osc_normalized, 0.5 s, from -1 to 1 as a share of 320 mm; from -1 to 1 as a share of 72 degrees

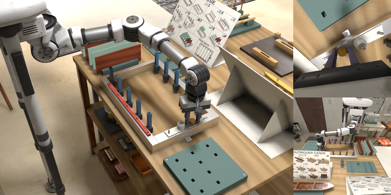R 644 -467 64, 0 0 -100, -96 29 0, 34. Base. Camera 12 -1184 992, 38 65 -65, 86 -51 0

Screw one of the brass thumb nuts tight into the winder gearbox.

[0.000, 0.000, 0.000, 0.001, 0.001, 0.369, 0.49, 0.000, 0.000, 0.000]
